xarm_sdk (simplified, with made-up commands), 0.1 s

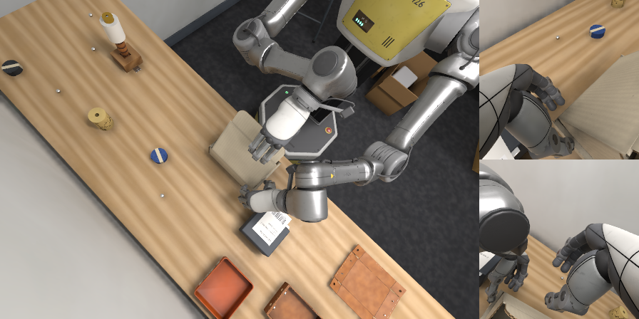R 685 35 277, 21 0 -98, 98 0 21, 41, tips 14 22 134, 25 79 135, 7 79 135, -11 79 132. L 727 82 97, -40 -28 -87, -87 41 27, 52, tips 13 -17 134, 25 -84 135, 7 -85 135, -11 -85 131. Base. Camera 923 58 825, -29 -10 -95, -69 71 14
right.set_servo_cartesian([684.7, 35.2, 276.9, 168.1, -0.2, 90.2])
right.set_gripper_position(333)
right.move_thumb(13.9, 22.5, 134.3)
right.move_index(24.8, 79.3, 135.1)
right.move_middle(6.6, 79.4, 135.3)
right.move_ring(-11.1, 79.1, 131.7)
left.set_servo_cartesian([727.2, 82.0, 97.3, 163.0, -24.3, -108.2])
left.set_gripper_position(423)
left.move_thumb(13.0, -16.6, 133.8)
left.move_index(24.7, -84.2, 135.4)
left.move_middle(6.5, -84.7, 135.2)
left.move_ring(-11.3, -85.2, 131.4)
base.move(0.0, 0.0, 0.0)

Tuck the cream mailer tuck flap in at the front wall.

right.set_servo_cartesian([684.9, 34.8, 276.8, 168.1, -0.2, 90.2])
right.set_gripper_position(214)
right.move_thumb(14.9, 31.5, 134.3)
right.move_index(24.8, 71.3, 135.1)
right.move_middle(6.6, 71.4, 135.3)
right.move_ring(-11.1, 70.1, 131.7)
left.set_servo_cartesian([727.9, 75.9, 84.1, 163.0, -24.2, -108.2])
left.set_gripper_position(425)
left.move_thumb(13.2, -16.7, 133.8)
left.move_index(24.7, -84.4, 135.4)
left.move_middle(5.9, -85.0, 135.1)
left.move_ring(-11.2, -85.6, 131.4)
